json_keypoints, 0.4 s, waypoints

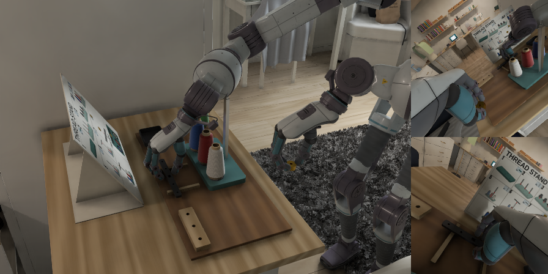R 857 -239 36, 3 -1 -100, 97 -25 3, 27, tips 21 35 153, 34 82 154, 9 82 154. L 689 98 202, 0 0 -100, -93 38 0, 16, tips 22 -39 153, 33 -76 154, 9 -76 154. Camera 1340 646 807, -49 -68 -54, -81 58 0
{"right": {"points": [853.5, -238.3, 156.2, 834.6, -233.3, 35.6, 879.7, -245.0, 37.0], "thumb": [21.3, 34.9, 153.0], "index": [34.0, 82.0, 154.2], "middle": [9.3, 81.8, 154.1]}, "left": {"points": [689.4, 97.7, 322.1, 672.3, 104.9, 202.2, 706.0, 91.2, 202.1], "thumb": [21.8, -39.3, 152.7], "index": [33.4, -75.9, 153.8], "middle": [9.1, -76.2, 154.0]}}

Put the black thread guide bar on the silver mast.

{"right": {"points": [852.7, -238.0, 153.0, 837.8, -234.0, 32.5, 875.3, -243.7, 33.7], "thumb": [21.6, 41.0, 151.8], "index": [33.3, 78.5, 153.7], "middle": [8.8, 77.7, 153.6]}, "left": {"points": [689.3, 97.7, 322.4, 679.2, 102.1, 202.4, 699.0, 94.0, 202.4], "thumb": [22.2, -49.5, 149.8], "index": [32.6, -71.6, 153.0], "middle": [8.7, -71.0, 151.8]}}
